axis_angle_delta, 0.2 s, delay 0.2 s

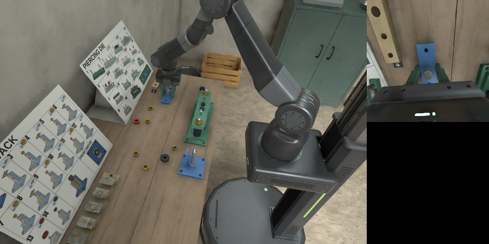R 542 -285 14, 0 0 -100, -100 7 0, 40. Base. Camera 381 665 775, 6 -71 -70, -99 -14 6

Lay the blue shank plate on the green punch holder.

position: -0.3 0.3 1.4; gripper: 2.9
base: 0.0 0.0 0.0
